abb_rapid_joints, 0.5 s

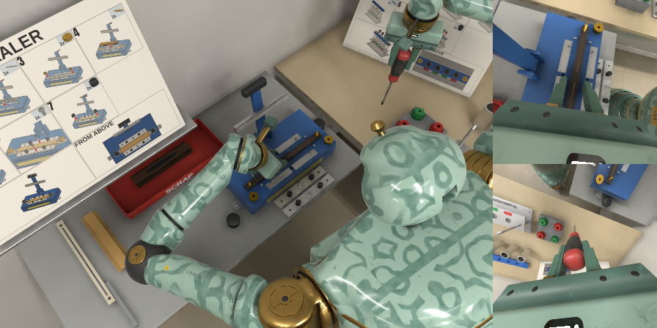R joints 153 61 -116 110 -106 128 -128, 410 -316 285, 0 0 -100, 78 63 0, 29. L joints 78 36 -70 119 -122 78 -27, 437 3 94, 8 -61 -79, -99 -12 -1, 31. Torso joints 268. Base. Camera 1 392 1096, 41 -27 -87, -55 -83 1
T_ROB_R: MoveAbsJ [153.4,60.8,-115.5,110.2,-105.8,128.4,-128.1], vmax, fine, tool0;
T_ROB_R: g_MoveTo 28.6;
T_ROB_L: MoveAbsJ [78.4,35.6,-70.3,119.3,-122.2,78.1,-26.8], vmax, fine, tool0;
T_ROB_L: g_MoveTo 31.0;
Set_torso [268.1];
Set_base [0.0,0.0,0.0];

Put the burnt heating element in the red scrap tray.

T_ROB_R: MoveAbsJ [153.4,60.8,-115.5,110.2,-105.8,128.4,-128.2], vmax, fine, tool0;
T_ROB_R: g_MoveTo 0.4;
T_ROB_L: MoveAbsJ [77.6,33.3,-71.8,117.6,-123.9,77.4,-26.0], vmax, fine, tool0;
Set_base [0.1,-0.1,0.0];
